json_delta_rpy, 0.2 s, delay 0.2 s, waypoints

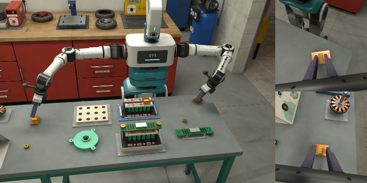R 374 -765 69, 0 -39 -92, -100 2 0, 35. L 275 328 29, -33 -22 -92, -56 83 0, 23. Base. Camera 1621 -345 1094, -80 14 -58, 14 99 4

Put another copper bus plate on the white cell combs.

{"right": {"position": {"x": -0.7, "y": 0.0, "z": 0.9}}, "left": {"position": {"x": 0.0, "y": 0.0, "z": 10.0}, "rotation": {"roll": 0.1, "pitch": -0.1, "yaw": 0.1}, "grip": 0.07}}
